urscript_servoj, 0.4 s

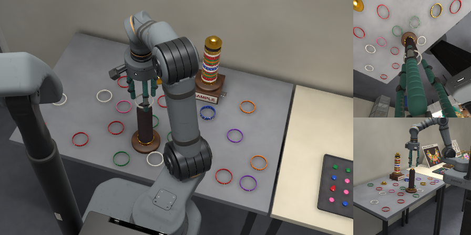R joints 10 -52 12 110 -19 70 24, 445 177 249, -1 0 -100, -4 -100 0, 58. Torso joints 783. Base. Camera -396 -156 1388, 57 15 -81, 29 -96 3
servoj([0.1778, -0.9027, 0.2010, 1.9115, -0.3327, 1.2156, 0.4266])
rq_move(139)
set_torso([0.783])
set_base([0.000, 0.000, 0.0000])

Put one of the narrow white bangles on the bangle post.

servoj([0.1829, -0.9071, 0.2207, 1.9335, -0.3162, 1.1639, 0.4433])
rq_move(145)
set_base([0.000, 0.000, -0.0001])
